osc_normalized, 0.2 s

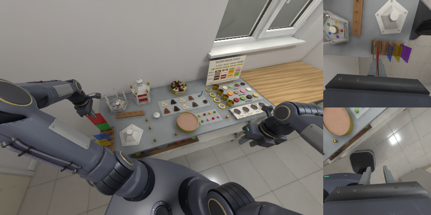R 301 -309 314, 0 0 -100, 0 -100 0, 35. L 302 507 237, 0 0 -100, -87 -48 0, 3. Base. Head 14 52. Camera 44 18 788, 60 15 -79, 24 -97 0

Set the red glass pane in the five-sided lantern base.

[0.000, 0.000, 0.000, 0.000, 0.000, 0.000, 0.36, 0.294, 0.037, 0.185, 0.002, 0.000, -0.022, 1.00, 0.000, 0.000, 0.000, 0.000, 0.000]
